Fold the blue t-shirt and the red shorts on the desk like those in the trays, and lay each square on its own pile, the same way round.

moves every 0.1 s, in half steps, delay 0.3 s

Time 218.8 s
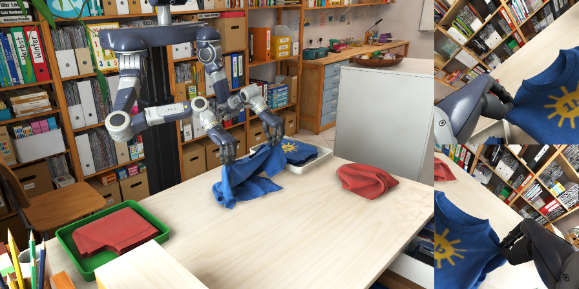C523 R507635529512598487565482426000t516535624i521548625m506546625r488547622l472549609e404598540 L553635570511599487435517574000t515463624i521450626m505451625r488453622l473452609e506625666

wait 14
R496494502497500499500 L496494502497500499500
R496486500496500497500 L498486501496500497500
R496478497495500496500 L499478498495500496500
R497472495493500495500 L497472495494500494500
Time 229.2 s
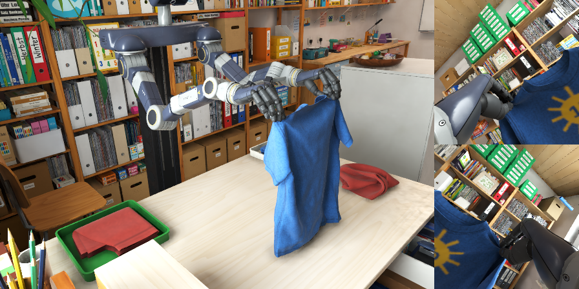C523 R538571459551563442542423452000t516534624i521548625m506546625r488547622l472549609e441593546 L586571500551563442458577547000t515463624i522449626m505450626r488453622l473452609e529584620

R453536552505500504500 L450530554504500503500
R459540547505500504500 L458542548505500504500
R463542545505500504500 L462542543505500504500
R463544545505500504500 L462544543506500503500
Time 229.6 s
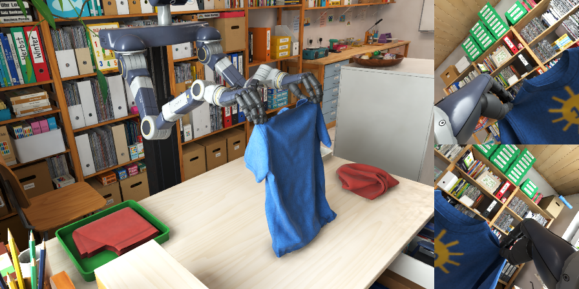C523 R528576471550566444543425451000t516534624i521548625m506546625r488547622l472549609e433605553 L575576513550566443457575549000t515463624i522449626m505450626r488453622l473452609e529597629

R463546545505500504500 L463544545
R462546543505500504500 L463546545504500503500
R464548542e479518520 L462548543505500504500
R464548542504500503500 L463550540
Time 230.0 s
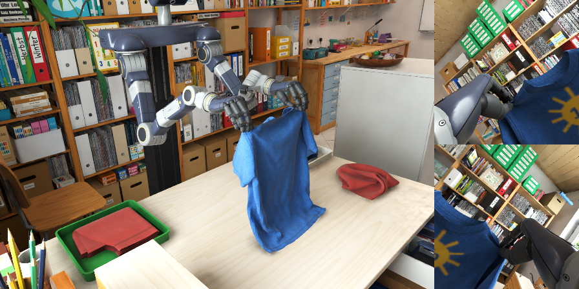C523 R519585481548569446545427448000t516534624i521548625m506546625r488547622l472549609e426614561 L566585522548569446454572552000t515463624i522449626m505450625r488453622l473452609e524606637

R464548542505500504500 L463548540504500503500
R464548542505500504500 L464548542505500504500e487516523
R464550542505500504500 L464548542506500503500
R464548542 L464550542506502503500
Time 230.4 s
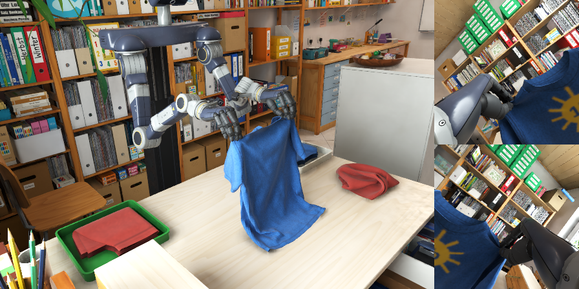C523 R511596490546571447547430446000t516534624i521548625m506546625r488547622l472549609e419621570 L559596531546571447452570553000t515463624i522449626m505450625r488453622l473452609e518615645

R464548542505498504500 L462550543
R465548544505498504500 L461548541504500503500
R464548542505500504500 L463548540505500504500
R464550542505500504500 L464548542505500504500
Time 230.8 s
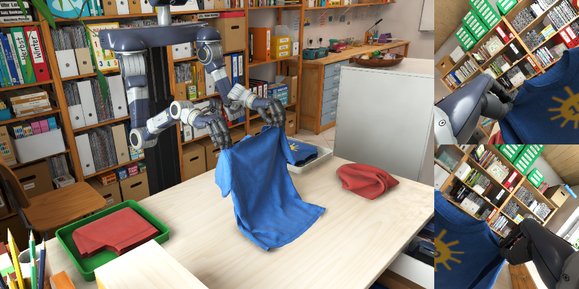C523 R505605497544574449548433444000t516534624i521548625m506546625r488547622l472549609e412626583 L552605539544574450451567555000t515463624i522449626m505451625r488453622l473452609e511622654

R464550542505500504500 L464550542506500503500
R464548542505500504500 L463550540506500503500
R464548542505500504500 L463550540505500504500
R463550540506500506500 L462550543506500506500
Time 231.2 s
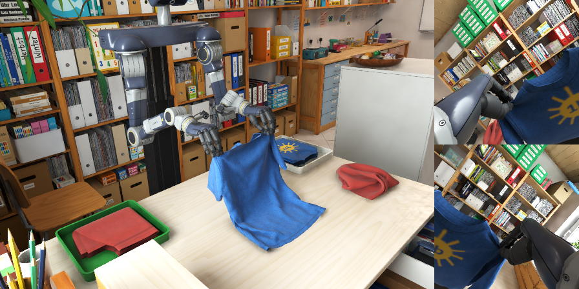C523 R496616507542577452551436442000t516534624i521548625m506546625r488547622l472549609e406628597 L543616549542577452449564558000t515463624i522449626m505451625r488453622l473452609e500626664

R461552541507500505500 L462550543506500506500
R464550542506498503500 L464550542506500503500
R464550542505498504500 L463550540505502504500
R463550540505500504500 L463550540505502504500
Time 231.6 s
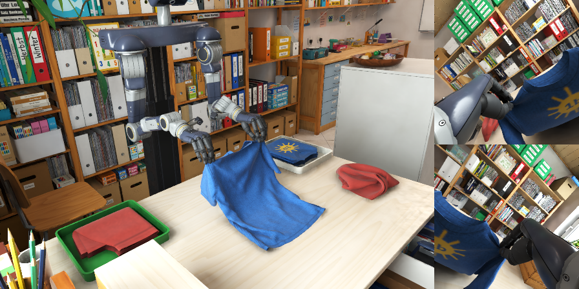C523 R489627516539580455553440440000t516534624i521548625m506546625r488547622l472549609e401628611 L536627557539580455447559560000t515463624i522449626m505451625r488453622l473452609e488628673

R463550540506500503500 L464552542505500504500
R464550542506500503500 L464552542505500504500
R464552542506500506500 L464552539506500506500
R464552539506500506500 L464552539506500506500
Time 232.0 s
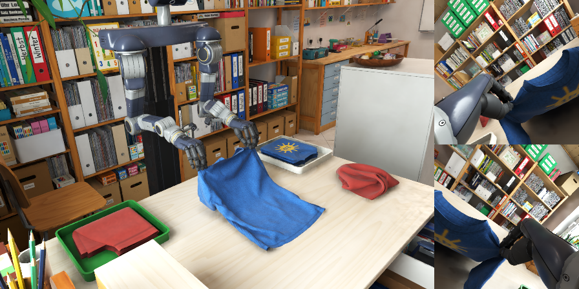C523 R481637524536583458555445437000t516534624i521548625m506546625r488547622l472549609e396624624 L528637566536583458445555563000t515463624i522449626m505451625r488453622l473452609e475627682

R464552539506500503500 L464552539506500503500e478492505
R464552539506498503500 L463552540506500503500e478490505
R464552539505498504500 L463552540505500504500
R464550539505500504500 L463552540505500504500
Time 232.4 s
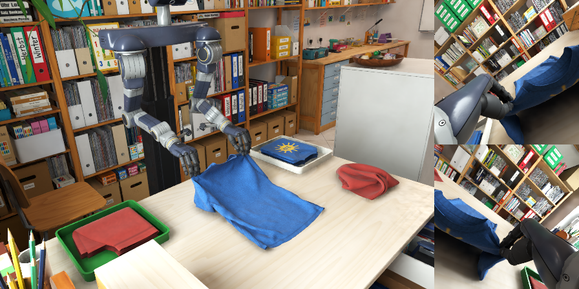C523 R473648533533586462557450435000t516534624i521548625m506546625r488547622l472549609e391619633 L521648574533586462443550565000t515463624i522449626m505451625r488453622l473452609e464623690

R465548541506500503500 L464550539505498504500
R469544539505500504500 L466548539505498504500
R469540535505500504500 L466544539505500504500
R471536531 L467538536
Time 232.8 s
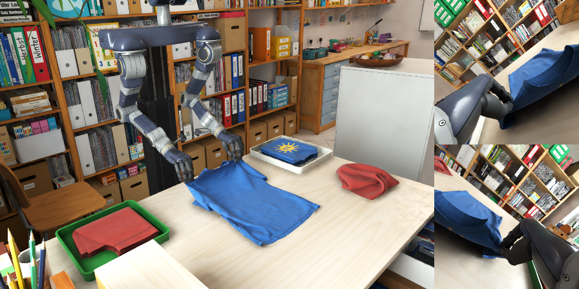C523 R467657540531588465559453434000t516534624i521548625m506546625r488547622l472549609e383613638 L514657582531589465442546567000t515463624i522450626m505451625r488453622l473452609e454617695

R473532530503500501500 L470534532501500502500e504504500
R477528528 L472532529501498502500
R481524524501500502500 L477528526501498502500
R484520520 L478526523503500501500
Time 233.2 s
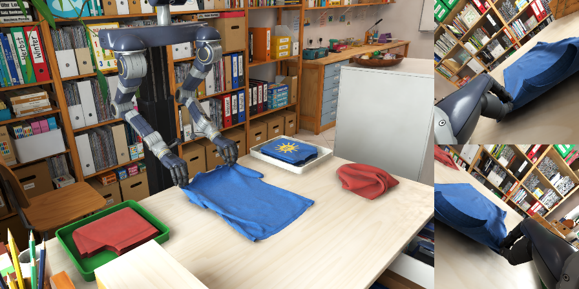C523 R460667549528591468560457432000t516535624i521548625m506546625r488547622l472549609e377609640 L506667590528591469440542569000t515463624i522450626m505451625r488453622l473452609e447612699

R486516517501500502500 L483522518
R489514513 L486516517
R493508508 L490512512
hold
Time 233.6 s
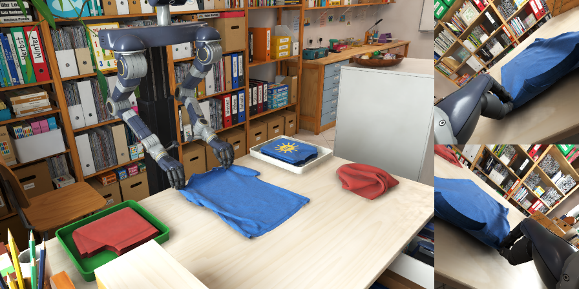C523 R456672553527591469560459432000t516535624i521548625m506546625r488547622l472549609e373606641 L502672595527592470440540569000t515463624i522450626m505451625r488453622l473452609e447611702

hold
hold
hold
hold
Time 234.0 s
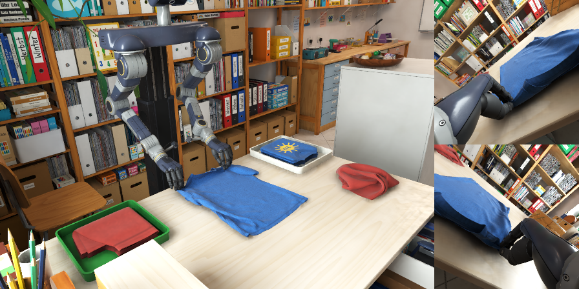C523 R454674555527591469561459432000t516535624i521548625m506546625r488547622l472549609e372606641 L501674597527592470440540569000t515463624i522450626m505451625r488453622l473452609e448611704

R498504501
hold
hold
R496502502
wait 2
R502496499 L498502501501500502500
R506490494503498501500 L502494495501502502500
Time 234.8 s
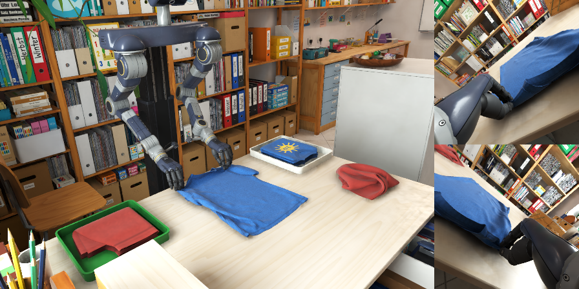C523 R454674554527591469561459432000t516535624i521548625m506546625r488547622l472549609e372606641 L501674597527592470440540569000t515463624i522450626m505451625r488453622l473452609e448611704

R511484487504496503500 L508486489501504502500
R516480483504494503500 L515480485502504504500e513524466
R522470477505492504500 L523472479504506503500e549540474
R525464475505492504500 L523466472505510502500
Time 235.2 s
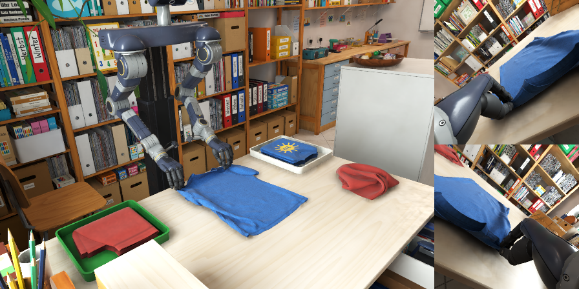C523 R455672554527592470561460432000t516535624i521548625m506546625r488547622l472549609e373606641 L502673595526592470440539570000t515463624i522450626m505451625r488453622l473452609e446610702

R526462472505490504500e550550462 L522462470506512503500
R526460472506488506500e550554450 L522460470506512506500
R525458471506488506500 L521458468506512506500
R524458469505488504500 L521458468506512503500
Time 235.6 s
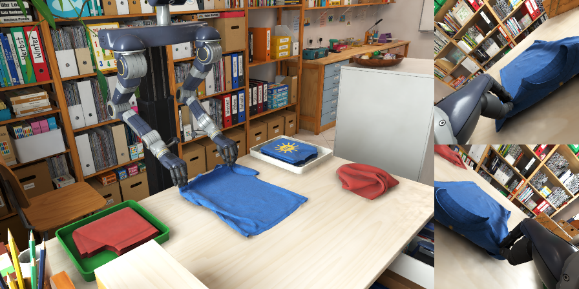C523 R459667549526593474565464434000t516535624i521548625m506546625r488547622l472549609e375610637 L506667591523593472442537573000t515463624i522450626m505451625r488453622l473452609e451614700

R525458471505486504500 L522458470506514503500
R523456472504486507500 L523458472507516505500
R524456473504484507500 L524456473507516505500
R524456473506484506500 L524454473506516503500
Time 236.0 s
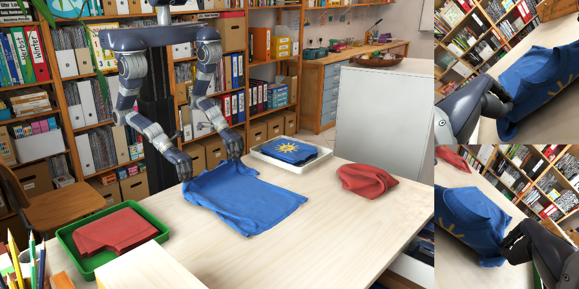C523 R465658543523595480572469438000t516535624i521548625m506546625r488547622l472549609e382618629 L512658584517595474447531579000t515463624i522450626m505451625r488453622l473452609e465622695

R524456473506484506500 L524454473506518503500
R522456473504482507500 L524456473506518503500
R522456473504480507500 L524456473506518503500
R524456473503480505500 L524456473505520502500
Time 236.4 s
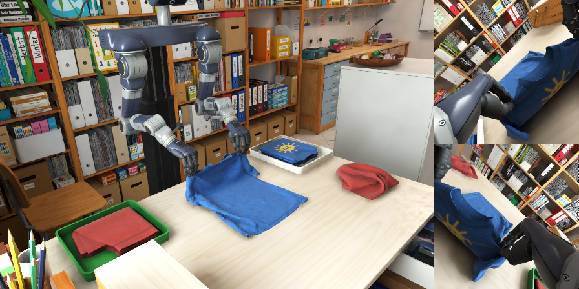C523 R471648536521597486580475446000t516535624i521548625m506546625r488547622l472549609e392625617 L517648577511597478456525586000t515463624i522450626m505451625r488453622l473452609e475627685

R524456473503480505500 L524456473505520502500
R524458473502480504500 L524456473504520500500
R523456472502480504500 L524456473504520500500
R523456472502478504500 L526458472503522501500
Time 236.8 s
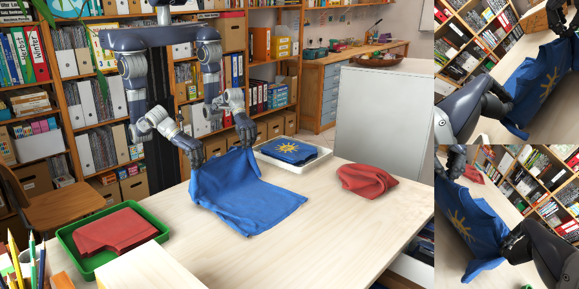C523 R477637529518598492589481458000t516535624i521548625m506546625r488547622l472549609e407628602 L524636570506598481470519593000t516463624i522450626m505451625r488453622l473452609e487628671

R523456472501478502500 L526458472503522501500
R523458472499478503500 L526458472503522501500
R525458471499476503500 L526456472502524499500
R526458472501474502500 L526456472500526500500
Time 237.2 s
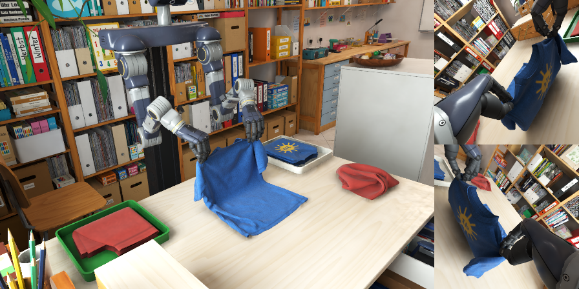C523 R483627522516599496595484473000t516535624i521548625m506546625r488547622l472549609e420626586 L529627564502599484485516598000t516463624i522450626m505451625r488453622l473452609e500626658

R524458473500474500500 L524460473500526500500
R523460474500476500500 L523462474500524500500
R519466476500480500500 L520466478500520500500
R516472483500482500500 L516470483500518500500
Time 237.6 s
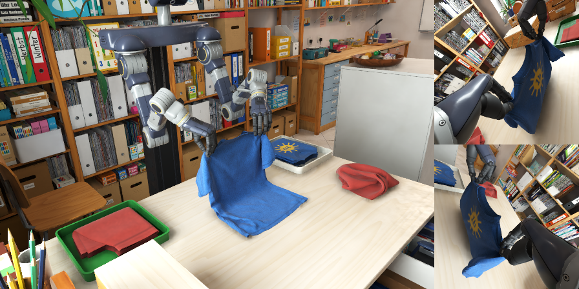C523 R489617516514599499599486491000t516535624i521548625m506546625r488547622l472549609e429619572 L535617557500599485503515599000t516463624i522449626m505451625r488453622l473452609e512619647

R510478488500486500500 L510478490500514500500
R507484492499492498500 L506486494500510500500
R502492499499496498500 L504494498
hold
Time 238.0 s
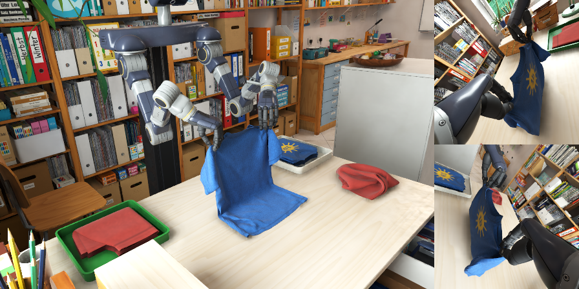C523 R494610510514599501599486507000t516535624i522548625m506546625r488547622l472549609e435611561 L540610551497599486519514597000t516463624i522449626m505451625r488453622l473452609e521611639

hold
R499500503
hold
hold
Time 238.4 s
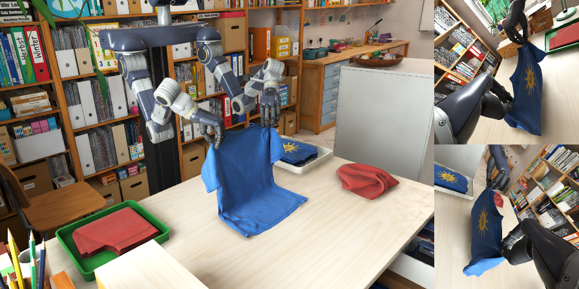C523 R495608509514599502598486511000t516535624i522548625m506546625r488547622l472549609e436609558 L542608550496599486523514596000t516463624i522449626m505451625r488453622l473452609e523608638

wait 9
R492500498 L490500498
R485500492 L485500492
R477500487 L476500485
R473500483 L470500482
R466500479 L465502482
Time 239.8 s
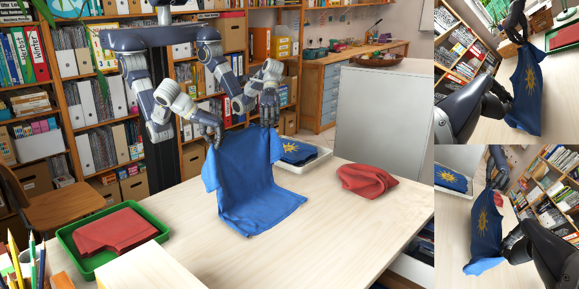C523 R495608508514599501598486511000t516535624i522548625m506546625r488547622l472549609e436609558 L541608550496599486523514596000t516463624i522449626m505451625r488453622l473452609e522609637

R462502480 L463504481
R461504482 L462506484
R464506488 L464506488
R472510499 L471510497
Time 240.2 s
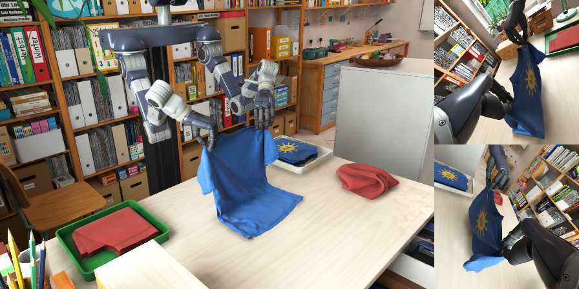C523 R488608503514599501598486511000t516535624i522548625m506546625r488547622l472549609e434608556 L535608545496599487523514596000t516463624i522449626m505451625r488453622l473452609e521608635

R478516510 L477516508
R478526519 L478528519
R477536524 L477540524
R476546527 L474548528
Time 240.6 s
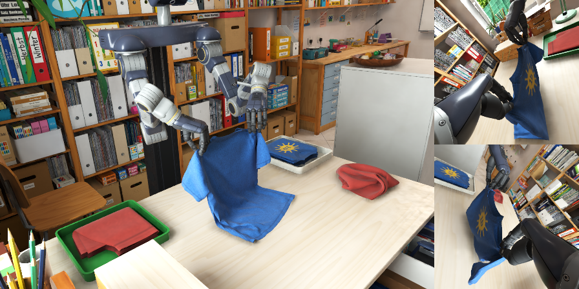C523 R481610501514599501598486511000t516535624i522548625m506546625r488547622l472549609e431608555 L528610542496599486523514596000t516463624i522449626m505451625r488453622l473452609e518609634

R474552528 L473552530
R472552529 L473554530
R475550529 L475554529
R478546530 L478548530
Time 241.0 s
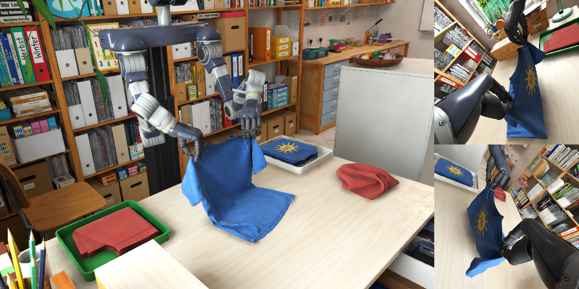C523 R477619505514599501598486511000t516535624i522548625m506546625r488547622l472549609e427614561 L523618547496599486523514596000t516463624i522449626m505451625r488453622l473452609e513615640

R482542530 L483542532
R488540533500502500500 L488540536
R493538538 L493540538500498500500
R498538542501504497500 L498540542498496501500
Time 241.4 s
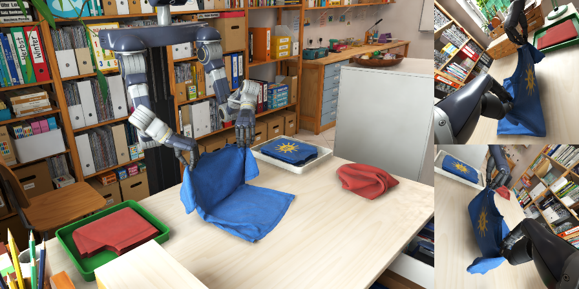C523 R472628511514599501598486511000t516535624i522548625m506546625r488547622l472549609e423620570 L518628552496599486523514596000t516463624i522449626m505451625r488453622l473452609e507621649

R500538543501504497500 L501538545497496499500
R502536546499506498500 L502538546497494499500
R502536546499506498500 L503538548498494501500
R502536546501506497500 L503538548498494501500
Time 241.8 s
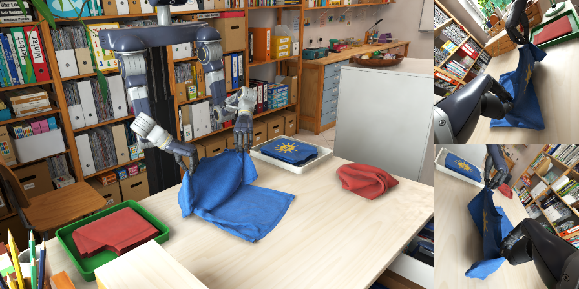C523 R470637518515599501598485509000t516535624i522548625m506546625r488547622l472549609e419625580 L517636559496599486521515597000t516463624i522449626m505451625r488453622l473452609e500626658

R502536546501506497500 L502536546497494499500
R500536546500508496500 L500536546497494499500
R498538547500508496500 L498538547497492499500
R498538547500510496500 L498538547496490500500
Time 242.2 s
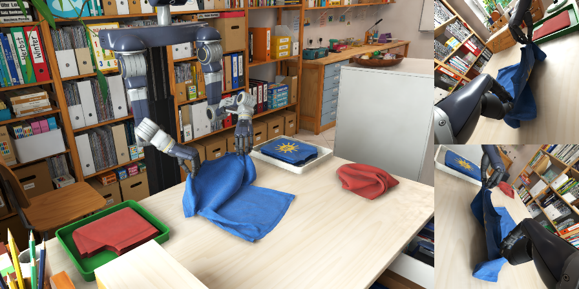C523 R471645529516599501599484504000t516535624i522548625m506546625r488547622l472549609e413628592 L518645570497599483516517597000t516463624i522449626m505451625r488453622l473452609e491628668

R499538548500512496500 L499538548496488500500
R499536548499514494500 L499538548496486500500
R499536548499516494500 L500538550494484501500
R498536547500516491500 L497536549494484501500
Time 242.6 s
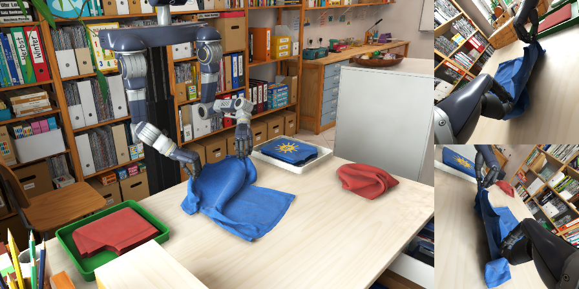C523 R472653538519598499598481497000t516535624i522548625m506546625r488547622l472549609e405628605 L518653579498598480509520598000t516463624i522449626m505451625r488453622l473452609e480628677

R494534544498518492500 L495534546493484499500
R492532540498518492500 L492532540493482499500
R491530539498518492500 L493530538493480499500
R489530535499520494500 L489530535493480499500
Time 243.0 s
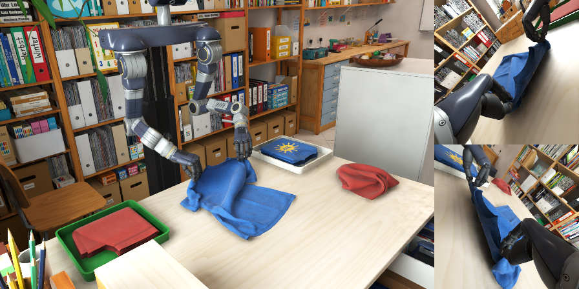C523 R472660548524597497596476485000t516535624i521548625m506546625r488547622l472549609e395625618 L518660589501597476498524597000t516463624i522449626m505451625r488453622l473452609e467625685

R490528532499522494500 L488530533493478499500e476488502
R489526531496524493500 L487526532493478499500
R488526529496524493500 L487524527492478498500
R489522526496522493500 L487522523494478497500
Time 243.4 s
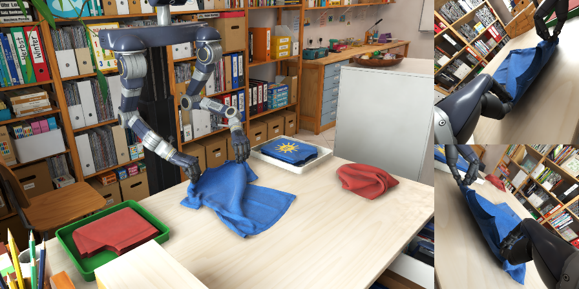C523 R470666555528596492591471472000t516535624i521548625m506546625r488547622l472549609e387619630 L517667597505596471483529594000t516463624i522449626m505451625r488453622l473452609e456620692

R489518522496520493500 L486520521495480498500
R492516518497516495500 L489516517495484498500
R492514515498514496500 L490514515495486498500
R493512513498512496500 L490512512497488499500
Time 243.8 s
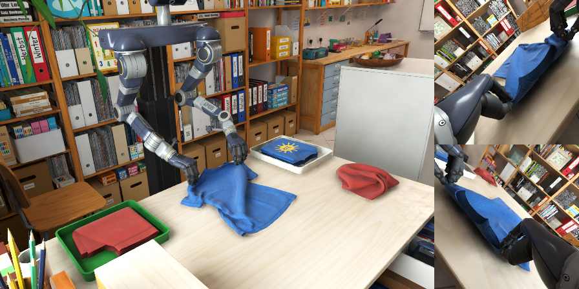C523 R469671560530594485585467459000t516535624i521548625m506546625r488547622l472549609e381613637 L515671601511594468470534589000t516463624i522449626m505451625r488453622l473452609e447614696

R491510509498508496500 L491510509497492499500
R493506508499504498500 L495506507497496499500
hold
hold
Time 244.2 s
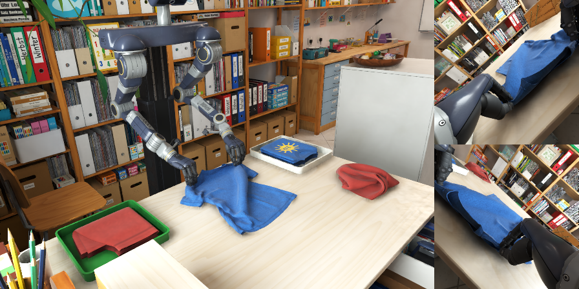C523 R468673563531593480578463449000t516535624i521548625m506546625r488547622l472549609e378610640 L514673604516593467460536584000t516462624i522449626m505451625r488453622l473452609e445611700

hold
hold
hold
hold
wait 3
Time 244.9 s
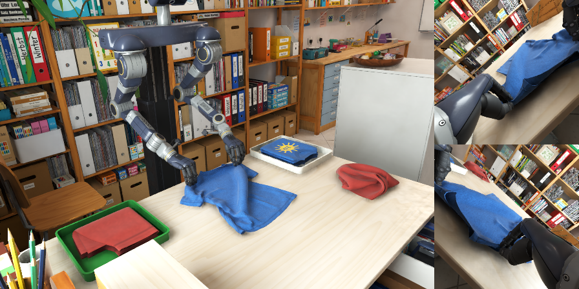C523 R467673563530593479577463448000t516535624i521548625m506546625r488547622l472549609e377609640 L514673604516593467459537583000t516462624i522449626m505451625r488453622l473452609e446610701

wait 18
Le512518480
Le526520493
L496502502e533522498
Le531522495
Le528520492
Le527520490
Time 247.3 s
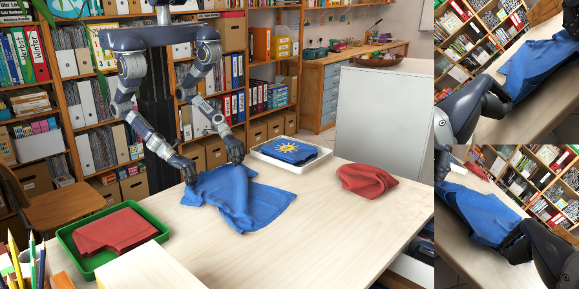C523 R467673563530593479577463448000t516535624i521548625m506546625r488547622l472549609e377609640 L514673604516593467459537583000t516462624i522449626m505451625r488453622l473452609e448610704

L499504503e526520489
Le525520487
R496504502 Le522520486
Re511522478 L497502504
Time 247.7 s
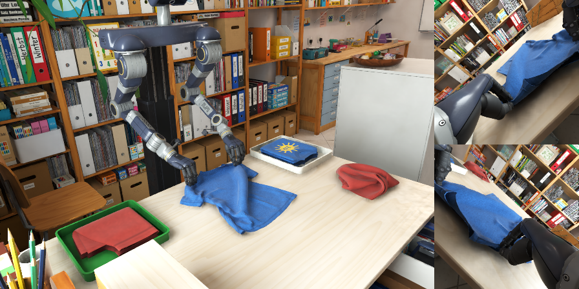C523 R467673563530593479577463448000t516535624i521548625m506546625r488547622l472549609e377609640 L514673604516593466459537583000t516462624i522449626m505451625r488453622l473452609e454611709

Re498522467
Re501520468
R496502502e508520473
Re511520474
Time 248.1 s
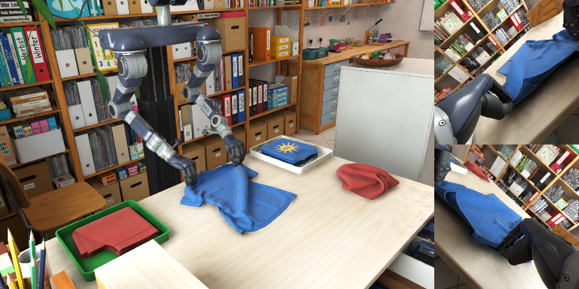C523 R467673563530593479578463449000t516535624i521548625m506546625r488547622l472549609e375609639 L514673604516593466459537583000t516462624i522449626m505451625r488453622l473452609e457611711

R498502501
Re512522476
Rt503530487i497484492m499493496r500501500l500501500 L497502504503498501500t503472487i497519491m499508496r500498500l499498500
R497502504505502504500t501516494i499500500m498503499r499508501l498509501 L496500502506498503500t501486494i499504498m499498499r499490501l499494501
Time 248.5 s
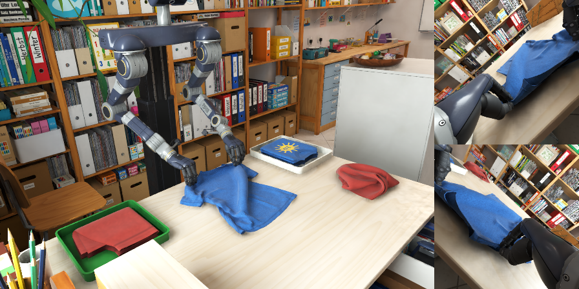C523 R467673563531593479577463449000t516535624i521548625m506546625r488547622l472549609e370610633 L514673604516593466459537583000t516462624i522449626m505451625r488453622l473452609e457611711

R497500504507504510500t500497499i500516502m499516501r499518501l499520501 L497500504509496504500t500506499i499488500m499484500r499480501l498483501
R497500504507504512500t499486501i499522501m498523501r500519500l500521500 L497502504512496505500t499516501i500480500m500479501r499478500l500477500
R497500504507504512500t499480502i499521499r501518500 L498502505513496507500t500520502i499480499m500482500r501485499l501485500
R497502506508504511500t499488501i500512499m499512500r501510499l501508499 L496500505511496508500t500513501i500488499m500490500r501492499l501493499
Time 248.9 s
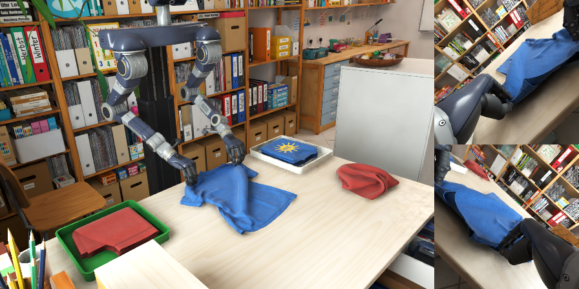C523 R467673563528594481578466447000t516537623i522551626m506549625r487552622l471554610e370610633 L513673604515594470457534584000t516461623i522447626m504449625r487447623l472447610e454611709

R497502506510506510500i500504499l501504500 L494502506511494508500t500504500l501496499
R495502507510506510500 L494502506513494507500m500499500
R494502506508506511500 L494504506514494509500i500501500
R495506507508506511500 L492506506514494509500l500499500
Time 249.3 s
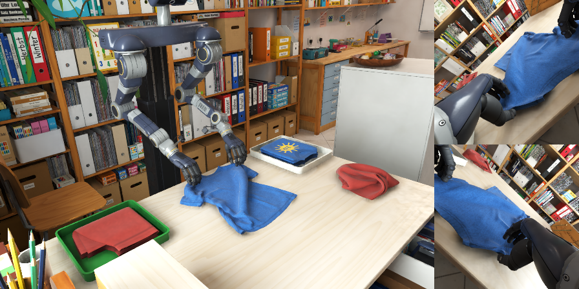C523 R467673564519597486579477443036t515521624i521572626m504571626r488572622l472573609e378610640 L513673605511597479453524585037t515479624i521427625m504428625r487428622l472429610e447611701

R493506508508506511500 L493506508511494508500
R491506509509506509500 L492506511510494506500
R490506512506506506500 L490506512507494505500
R488506516505504504500 L486504512505496504500
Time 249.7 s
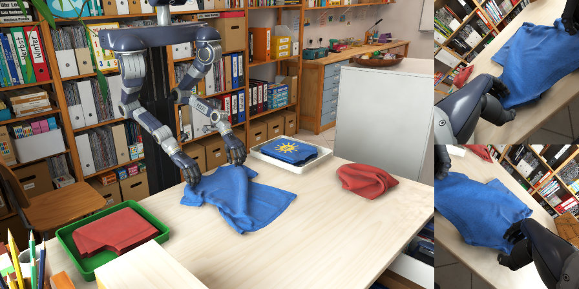C523 R466674565509599492577488438037t515521624i521572625m504573626r488573621l472575609e385611644 L512674606506599490448512584036t515479624i521428625m504428625r487427622l473425609e443611694

R487506518504504503500 L483504516504498503500e516514491
R484506520 L483506518503498501500e518512499
R482504521501502502500 L481506519501498502500e513510500
R484504520501502502500e505512488 L483504518501496502500e508510494
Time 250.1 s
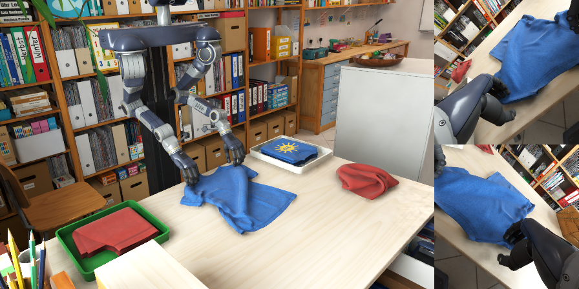C523 R463674567504600496575494434037t515521624i521572625m504573626r488573621l472575609e388610646 L510674609503600495444506583036t515479624i521428625m504428625r487427622l473425609e440611692

R485504519503502501500e503514485 L484504517e508510489
R489504513e508516485 L486504512
R491502509e512518484 L491502509
R496498505500498500500 L497498506500502500500
